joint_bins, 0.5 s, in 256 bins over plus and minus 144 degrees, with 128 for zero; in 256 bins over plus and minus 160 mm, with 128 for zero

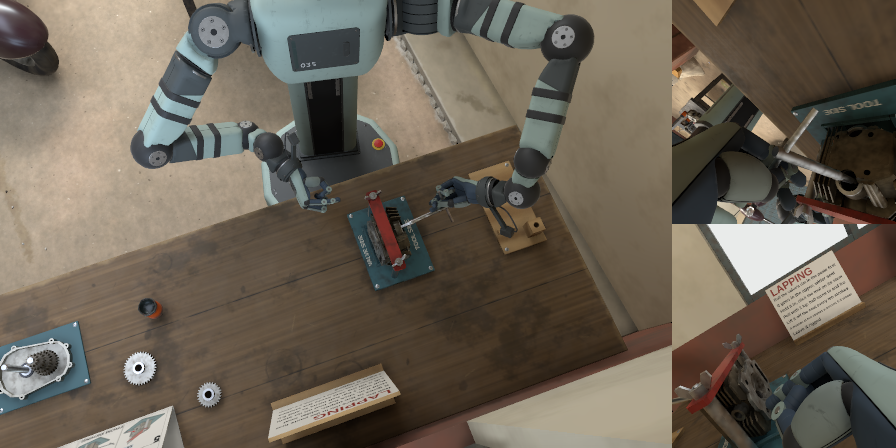R joints 50 45 57 131 -68 25 -70, 378 -15 101, 28 95 -17, 96 -29 -1, 0, tips 17 37 67, 15 40 104, 5 37 62, -8 34 55. L joints 122 52 31 97 24 -63 103, 436 193 139, 19 -94 -27, 77 -3 64, 0, tips 12 -52 97, 18 -35 102, 4 -24 94, -9 -37 46. Torso joints 770. Base. Camera 834 -45 1335, -31 2 -95, 13 99 -2

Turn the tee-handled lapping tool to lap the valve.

128 128 128 128 128 128 128 0 128 128 128 128 128 128 128 128 128 128 128 128 141 141 115 150 122 173 82 0 128 128 128 128 128 128 128 128 128 128 128 128 128 128 128 128
